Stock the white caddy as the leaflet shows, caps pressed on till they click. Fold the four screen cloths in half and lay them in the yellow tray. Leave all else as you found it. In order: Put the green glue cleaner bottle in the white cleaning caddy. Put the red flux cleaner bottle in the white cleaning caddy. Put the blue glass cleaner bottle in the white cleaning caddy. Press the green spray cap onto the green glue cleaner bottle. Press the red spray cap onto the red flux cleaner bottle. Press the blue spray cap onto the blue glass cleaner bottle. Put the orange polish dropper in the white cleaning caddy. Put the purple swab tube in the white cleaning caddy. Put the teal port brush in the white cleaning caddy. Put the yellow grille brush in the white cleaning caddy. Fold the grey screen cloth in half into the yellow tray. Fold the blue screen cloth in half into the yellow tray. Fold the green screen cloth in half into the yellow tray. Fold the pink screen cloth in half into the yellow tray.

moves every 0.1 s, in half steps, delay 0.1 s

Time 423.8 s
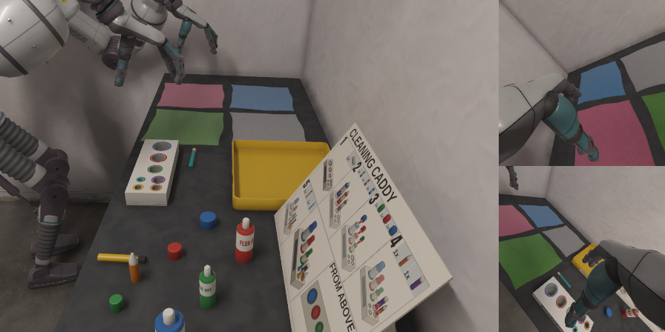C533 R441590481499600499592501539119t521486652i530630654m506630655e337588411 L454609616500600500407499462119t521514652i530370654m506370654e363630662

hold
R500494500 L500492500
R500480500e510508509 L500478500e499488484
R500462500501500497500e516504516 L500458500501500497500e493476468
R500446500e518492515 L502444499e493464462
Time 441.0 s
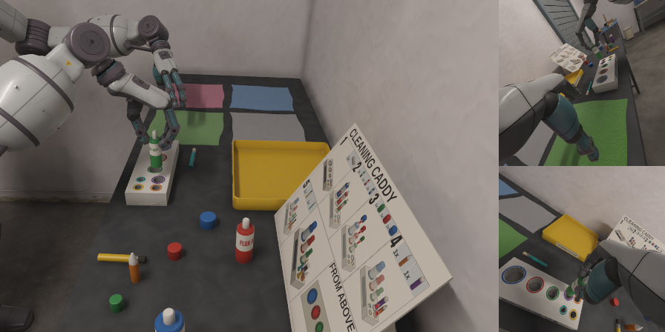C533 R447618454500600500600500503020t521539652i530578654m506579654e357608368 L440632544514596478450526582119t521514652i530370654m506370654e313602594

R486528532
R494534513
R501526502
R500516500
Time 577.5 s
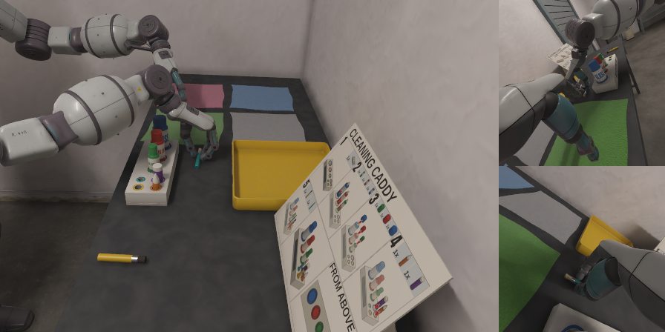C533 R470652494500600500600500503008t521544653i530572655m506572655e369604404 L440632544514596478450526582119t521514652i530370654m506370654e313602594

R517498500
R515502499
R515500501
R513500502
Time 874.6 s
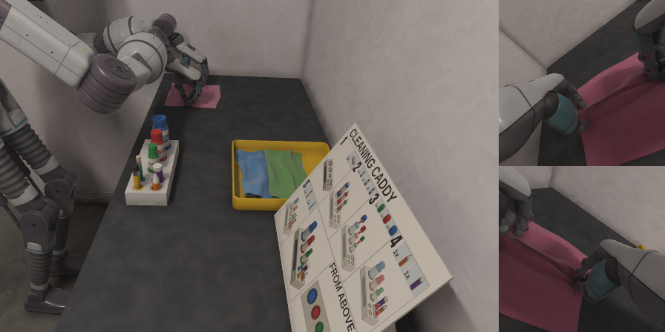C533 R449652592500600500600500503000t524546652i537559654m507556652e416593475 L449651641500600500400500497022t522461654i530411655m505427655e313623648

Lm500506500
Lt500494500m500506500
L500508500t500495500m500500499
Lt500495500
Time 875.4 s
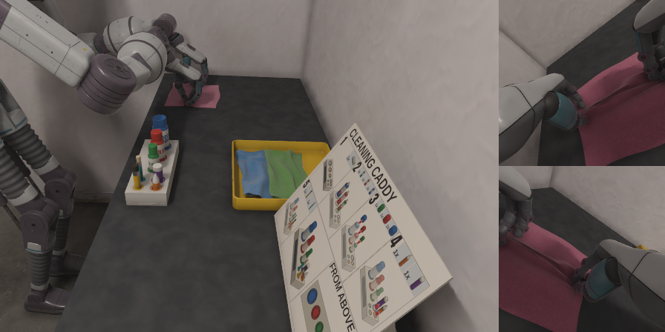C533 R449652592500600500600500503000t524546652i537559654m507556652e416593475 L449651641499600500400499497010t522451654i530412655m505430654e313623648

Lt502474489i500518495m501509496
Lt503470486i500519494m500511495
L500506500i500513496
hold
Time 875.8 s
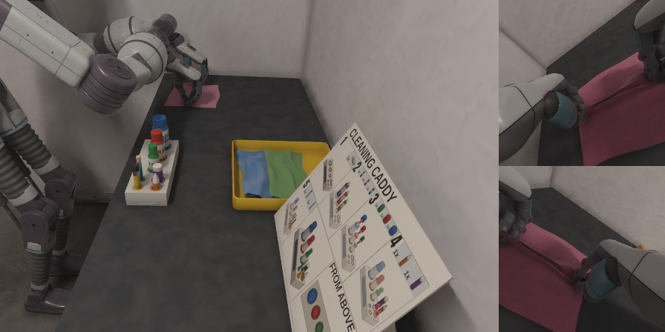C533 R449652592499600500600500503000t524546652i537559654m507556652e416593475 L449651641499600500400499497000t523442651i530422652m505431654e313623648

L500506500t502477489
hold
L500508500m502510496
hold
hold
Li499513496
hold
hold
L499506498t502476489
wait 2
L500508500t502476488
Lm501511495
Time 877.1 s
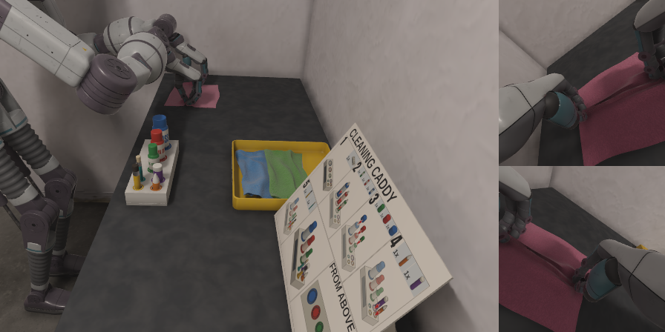C533 R449652592500600500600500503000t524546652i537559654m507556652e416593475 L449651642500600500400500497000t523442651i530422653m506432654e313623648

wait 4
R503500497 L499500498
R504492499 L499494498
R504488499 L499488498m500511495
R502484499 L500482500
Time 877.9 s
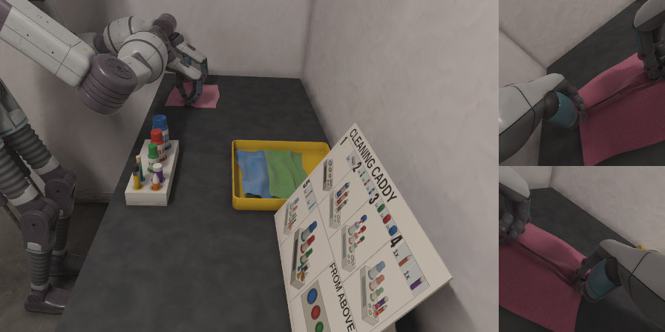C533 R450651592499600500600501503000t524546652i537559654m507556652e416593475 L449650641499600500400499497000t523442651i530422653m506432654e313623648

R502480499 L498480501
R502476499 L496478501
R501476502 L496476501i500514495
R500476500e509486501 L498474501
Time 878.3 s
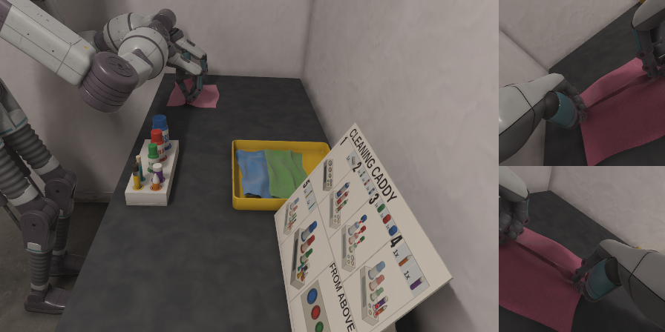C533 R450646592500600500600500503000t524546652i537559654m507556652e418591475 L448645641500600500400500497000t523442651i530422653m505433654e314622650

R502476499 L499474498
R504474499 L497476499
R501476502 L497478499
R501476502 L498478501
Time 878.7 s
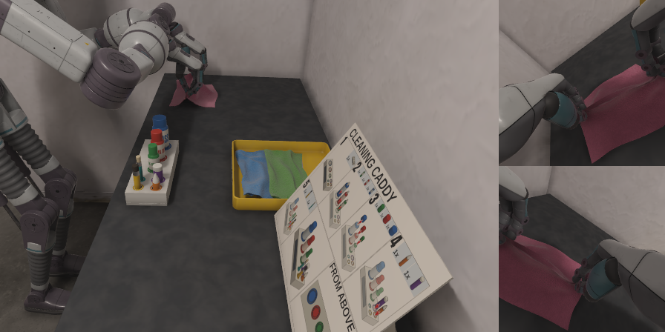C533 R451640592500600500600500503000t524546652i537559654m507556652e419588475 L448639641500600500400500497000t524442651i530422653m505434654e315621652

R500486500 L498486501
hold
L500500500
hold
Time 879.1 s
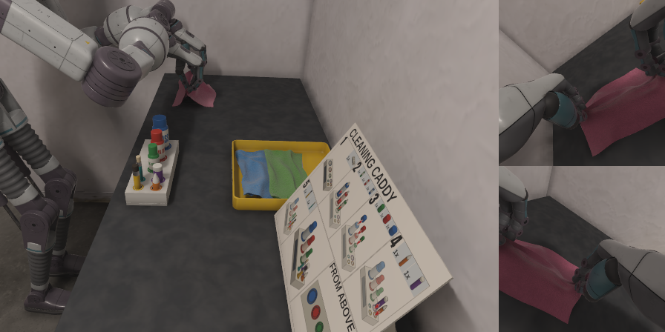C533 R451638592500600500600500503000t524546652i537559654m507556652e420588475 L448637641499600500400499497000t524442651i530422653m505434654e315620652

hold
hold
R500500500
hold
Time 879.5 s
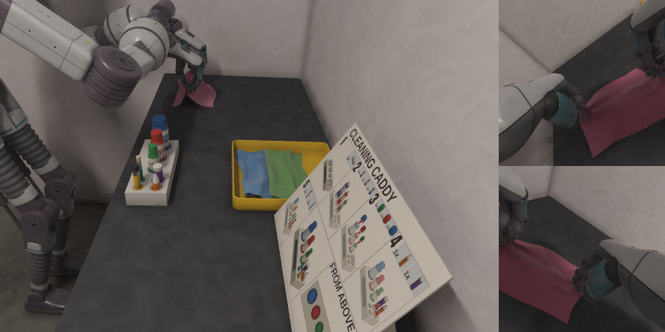C533 R451638592500600500600500503000t524546652i537559654m507556652e420588475 L448637641499600500400499497000t524442651i530422653m505434654e316620652

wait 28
R502492499 L499494498
R501484497 L501484496
R502476495499500498500 L501474496499500498500
R502472493e511484494 L502470493
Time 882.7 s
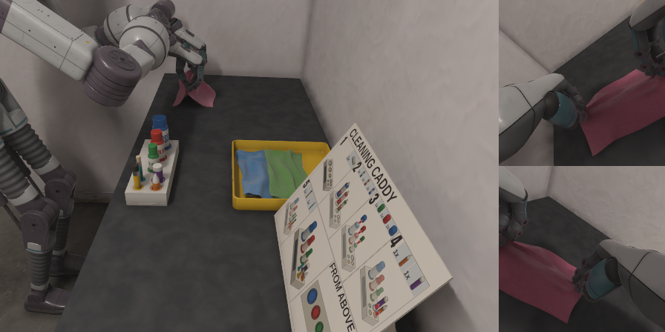C533 R451637591500600500600500503000t524546652i537559654m507556652e420587475 L448636641500600500400500497000t524442651i530422653m505434654e316620653

R504466492501500497500e512482492 L501468491499500498500
R506466492e509484490 L503468490501500497500
R507472489499500498500 L505470490501500497500
R511472488499500496500 L509470489499500496500
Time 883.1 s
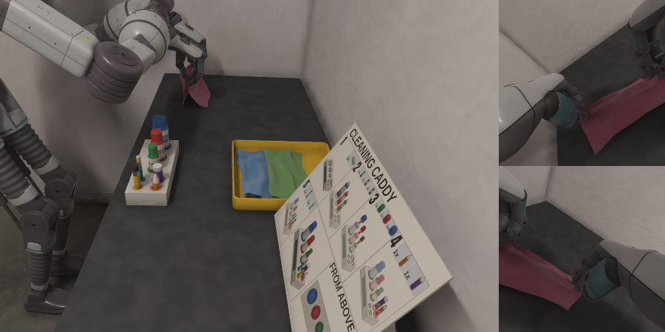C533 R452629590501600500600499503000t524546652i537559654m507556652e422584473 L448629639501600500400501497000t524442651i530422653m505434654e319619654

R512472485 L512474485499500496500
R514474485501500496500 L514476485
R513474483 L514474485501500497500
R513476483499500496500 L513476483501500496500
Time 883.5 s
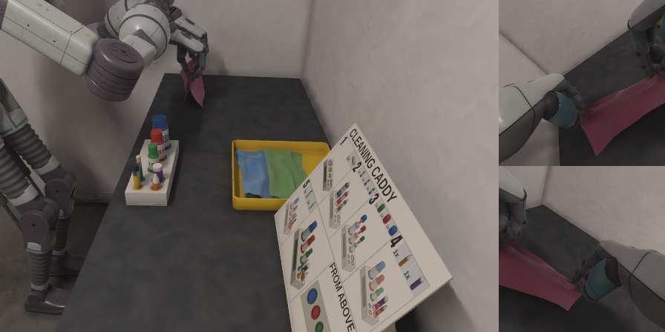C533 R455624587505600500600495503000t524546652i537559654m507556652e423581470 L451623636504600500400504497000t524442651i530422653m505434654e323619653

R513476483499500496500e509482484 L515474482
R514476485501500496500e509482482 L515476482501500496500
R514478485 L512478485501500496500
R511482488499500498500 L511482488499500496500
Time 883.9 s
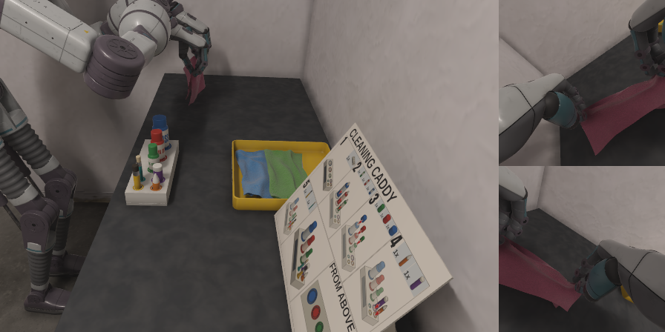C533 R458618583507600500600493503000t524546652i537559654m507556652e425578466 L454618632507600501400507497000t524442651i530422653m505434654e327620653

R509486490499500498500 L507486491
R506490494 L506492494499500498500
R503496497 L503496497
hold
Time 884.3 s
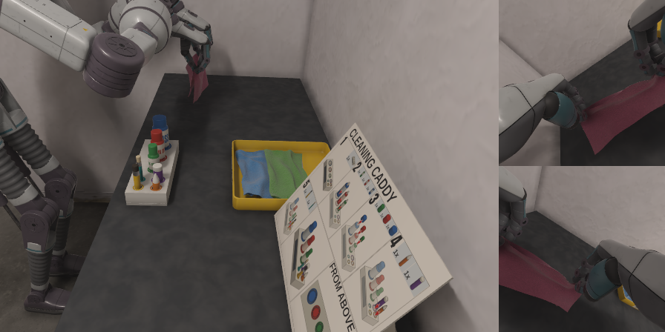C533 R460616581508600500600492503000t524546652i537559654m507556652e425577465 L456615631509600500400509497000t524442651i530422653m505434654e329620652

R500500500499500498500
hold
hold
hold
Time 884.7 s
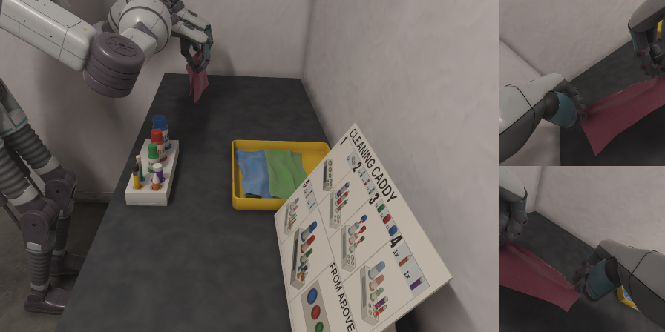C533 R460616581509600500600491503000t524546652i537559654m507556652e425577465 L456615631509600500400509497000t524442651i530422653m505434654e329620652

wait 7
Ri491485493
hold
Rt501526489
hold
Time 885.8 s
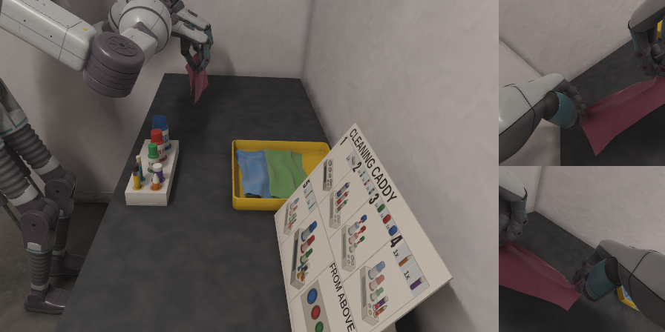C533 R460616581509600500600491503000t524546652i537559654m507556652e425577465 L456615631509600500400509497000t524442651i530422653m505434654e329620652

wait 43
R514496491 L512498492
R527494480501500497500 L527494480501500497500
R542490469502500495500 L543490470500500494500
R551490463502500493500e504480463 L551492463500500494500e545510472
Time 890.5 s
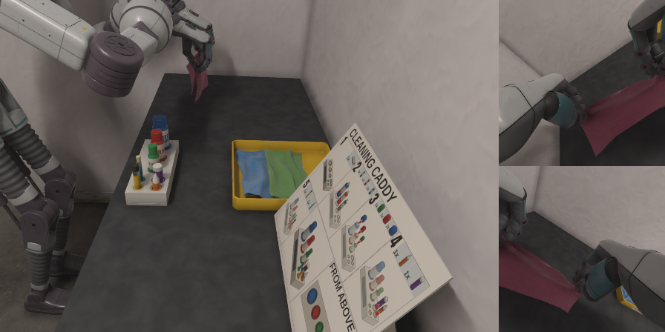C533 R463615579510599500599490503000t524546652i537558654m507556652e425576461 L460614628510599500401510497000t524442651i530422653m505434654e334620650

R557486461499500492500 L555488462502500493500e551510470
R555486462500500494500 L556488460501500491500
R554488460502500493500 L555490462501500491500
R555486462502500493500 L555488462499500492500
